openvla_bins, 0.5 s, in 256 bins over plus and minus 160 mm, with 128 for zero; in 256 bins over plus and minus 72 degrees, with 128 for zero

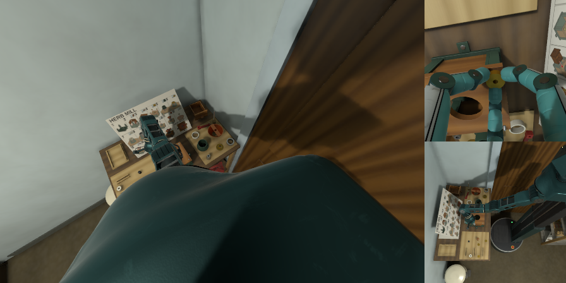R -312 72 853, -1 43 90, 7 -90 43, 18, tips 0 -17 151, 15 9 151, -15 9 151. Base. Camera 1702, 0 -45 -89

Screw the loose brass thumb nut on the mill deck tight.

128 128 127 126 171 217 5 128 128 128 128 128 128 128 128 128 128 128 128
